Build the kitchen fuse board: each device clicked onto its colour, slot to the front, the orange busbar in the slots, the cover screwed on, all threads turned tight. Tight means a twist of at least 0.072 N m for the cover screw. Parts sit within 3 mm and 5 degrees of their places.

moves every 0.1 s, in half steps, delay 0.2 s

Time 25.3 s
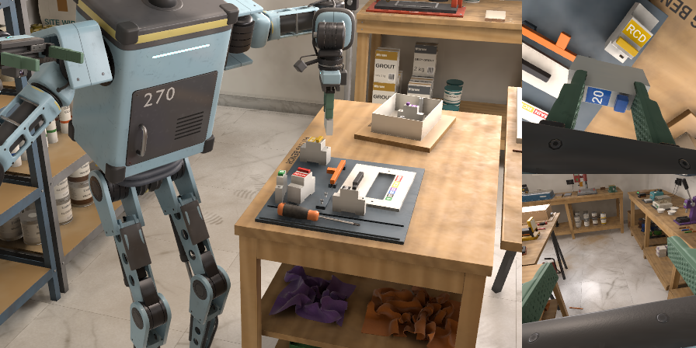C525 R403589556591507459460485410110e338659589 L546669708500600500489500599044e540617784

L583500573500464498500
L583500573500464498500
L583500573502462500500
L585500575502462500500
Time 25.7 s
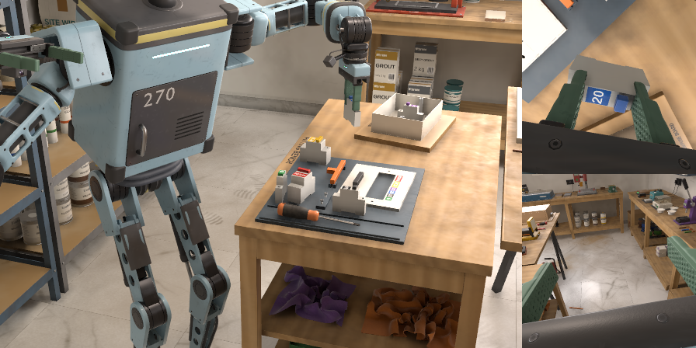C525 R403589555591507459460485410110e338659589 L561670722500600499466501594044e531614794

L584500573500462500500
L584498573500462500500
L584498573502462500500e503506497
L583500573502464500500e510510491
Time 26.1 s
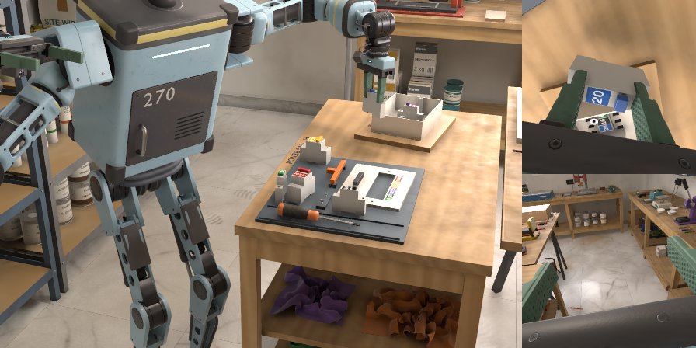C525 R403589555591507459460485410110e338659589 L579670738499600499440500580044e529613796

L584500573500462498500e517506486
L582502570500464498500e519506483
L571518560502468500500
L556536549502474500500
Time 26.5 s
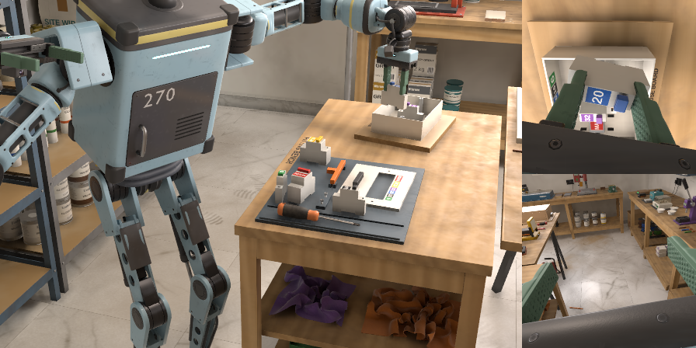C525 R403589555591507459460485410110e338659589 L599670756500600499418500558044e532614793

L535560527
L512574506500496498500
L499568496
L499548496500500500500
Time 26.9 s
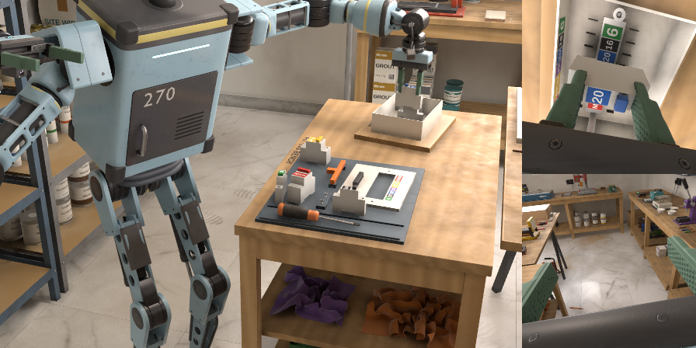C525 R403589555591507459460485410110e338659589 L607679763500600500412500548044e536616790

L500524498
hold
hold
hold
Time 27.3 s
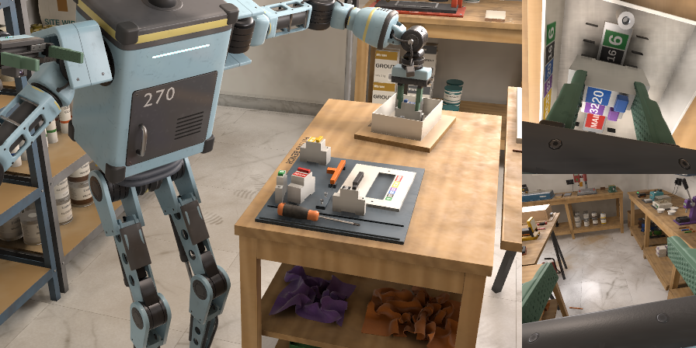C525 R403589555591507459460485410110e338659589 L607688763500600500412500548044e536617789

L503508505
L505516511
L504522509
L503522503
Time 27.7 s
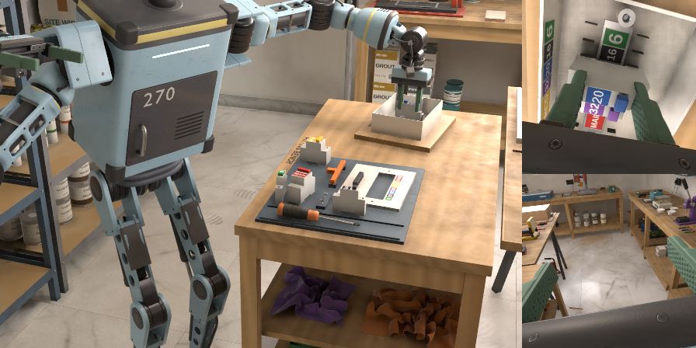C525 R403589555591507459460485410110e338659589 L607689764500600500412500548044e537617788

L500520500
L498522500
L498532500
L498538500
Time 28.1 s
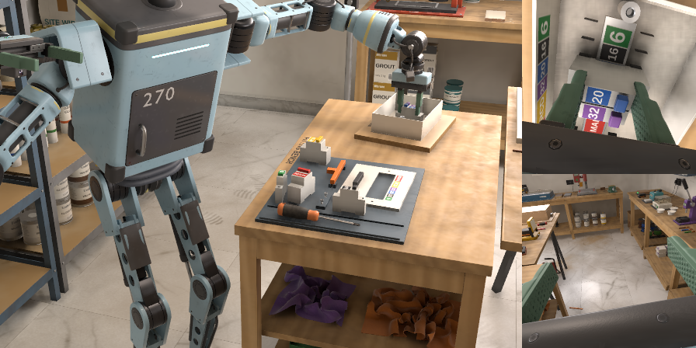C525 R403589555591507459460485410110e339659589 L608692765501600499412501547044e537617788

L498538500
L498536500
L498524500
L498510500
